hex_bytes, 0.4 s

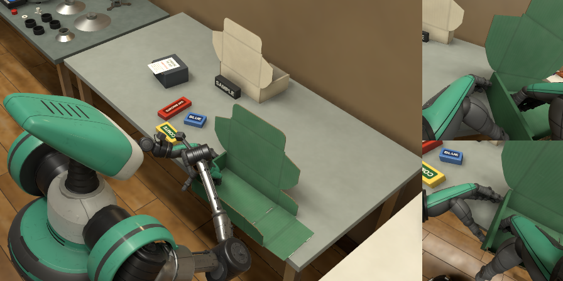R -34 1248 1145, -36 93 0, 70 27 66, 96, tips 15 -12 123, 17 104 124, 4 107 125, -13 107 122, -28 103 103. L -6 1249 1211, 66 49 -57, -69 10 -72, 96, tips 13 14 122, 20 -107 124, 4 -106 125, -13 -106 122, -28 -104 102. Base. Camera 2066, 1 68 73, 100 -1 0

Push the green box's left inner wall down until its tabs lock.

8128817FE7CD82C8C401880080080082A8137F68008008008008008008008008007EF7557F674280C86700081A7ED80E80B80D803800800800800800800800800800800800800
